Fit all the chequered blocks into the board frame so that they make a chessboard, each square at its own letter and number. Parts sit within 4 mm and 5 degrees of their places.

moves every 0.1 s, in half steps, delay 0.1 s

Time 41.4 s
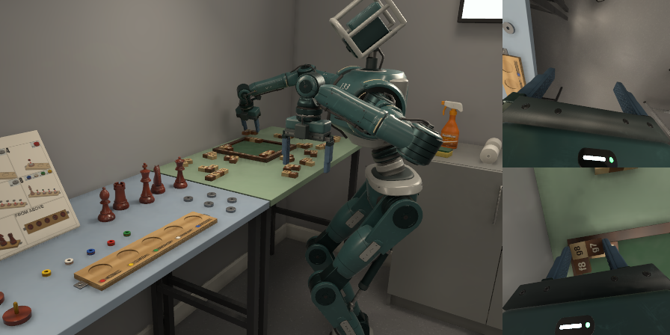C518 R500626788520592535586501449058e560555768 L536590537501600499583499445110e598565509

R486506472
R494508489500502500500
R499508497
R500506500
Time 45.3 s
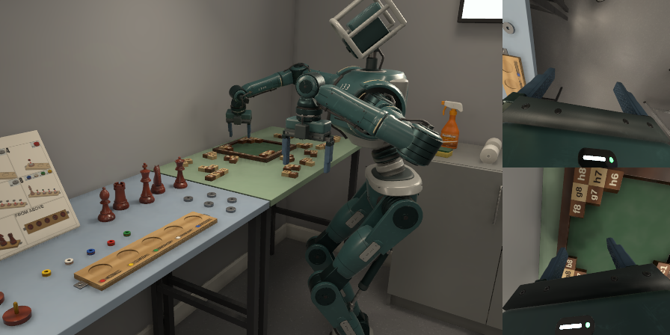C518 R487625756504596529599500489073e553553763 L536590537501600499583499445110e597565509

R459500385486446498500
R459502385486446498500e458500461
R460502383486446496500e453498452
R461500386487448495500
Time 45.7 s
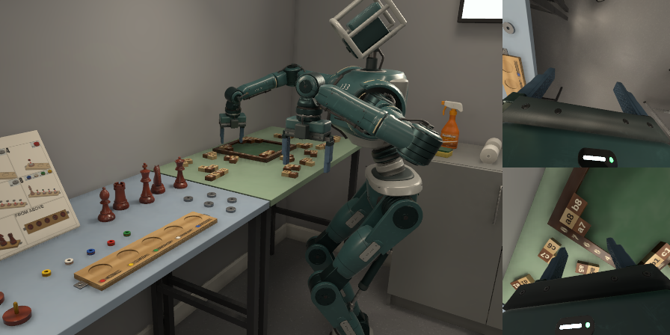C518 R477626730494598519595500530073e545553755 L536590537501600499583499445110e597565509

R459500385487448495500
R461502386490446494500
R464502385490446492500
R465504388491448490500
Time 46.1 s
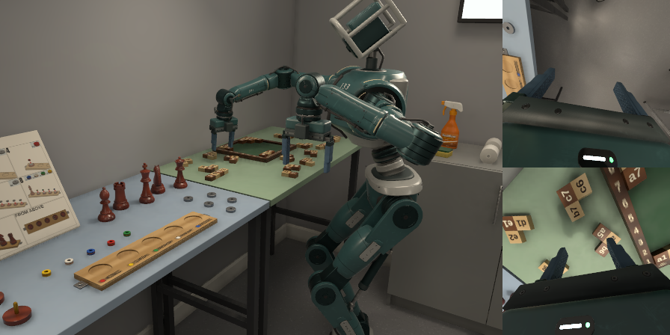C518 R469626705494600507576500565073e534555742 L536590537501600499583499445110e598565509

R468508400492452492500
R475510416494458493500
R482508440496472494500
R488506467499484497500
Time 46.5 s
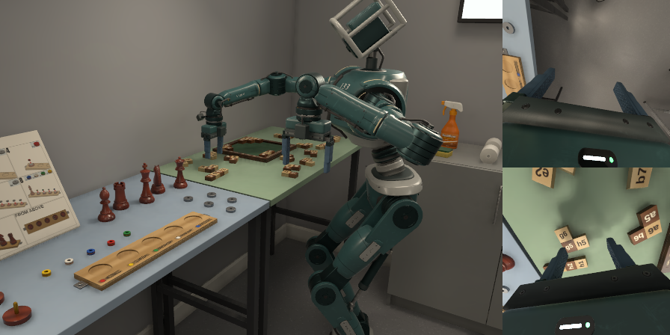C518 R462627683500600500548500588073e525560723 L536590537501600499583499445110e598565509

R495506487
R499506497
hold
hold
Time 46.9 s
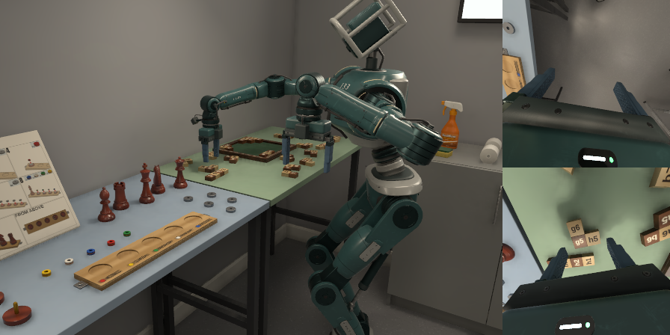C518 R461629678501600500541500591073e524561717 L536590537501600499583499445110e598565509

hold
hold
hold
R499500502
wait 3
R503508499498500499500
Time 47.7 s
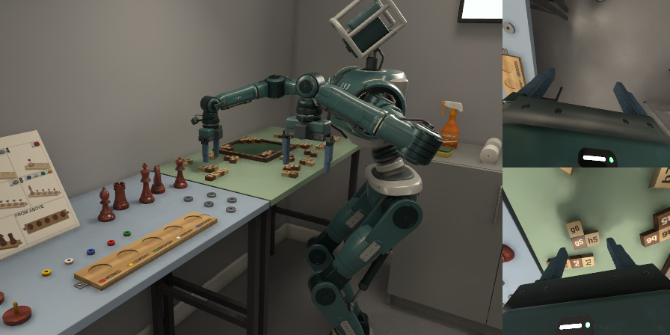C518 R461629679501600500541500591073e524561718 L536590537501600499583499445110e598565509

R503518499497500501500
R501524498
R501526498
R503528499
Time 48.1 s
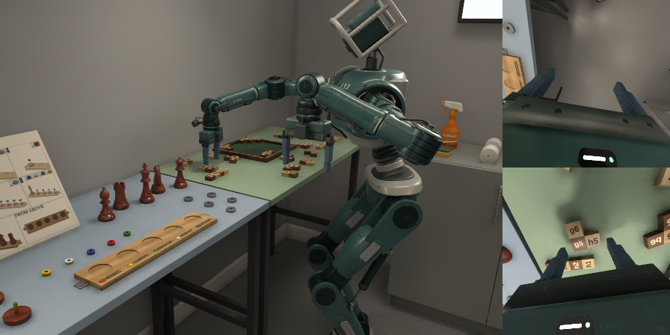C518 R461632678500600499542501591073e524563718 L536590537501600499583499445110e598565509

R500526500
R500516500
R500510500
hold
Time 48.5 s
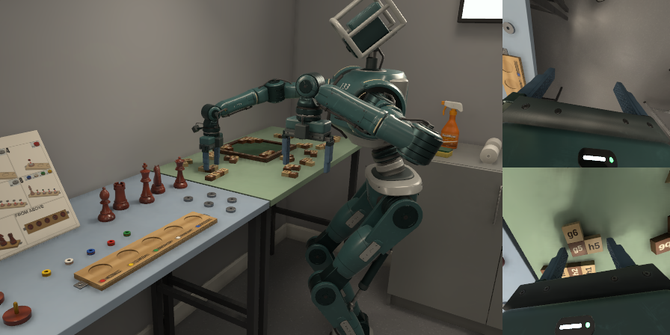C518 R461637678500600499541501591073e524566717 L536590537501600499583499445110e598565509

hold
R500500500500500500474
hold
hold
